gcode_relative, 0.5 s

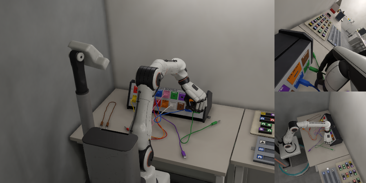R 603 -125 85, -8 11 -99, -8 -99 -10, 0, tips 25 52 155, 26 77 157, 9 61 105, -14 57 94, -31 56 84. Base. Camera -1006 -510 1178, 79 36 -50, 38 -92 -7

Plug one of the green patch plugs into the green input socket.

G91 G1 X12.2 Y2.2 Z-5.8
M100 (thumb) 4.3 25.9 -15.9
M100 (index) 5.9 -23.7 -17.7
M100 (middle) 0.5 -0.1 -6.3
M100 (ring) 0.1 0.5 -5.2
M100 (little) 0.7 1.0 -4.1
M100 (base) -0.4 0.0 0.0
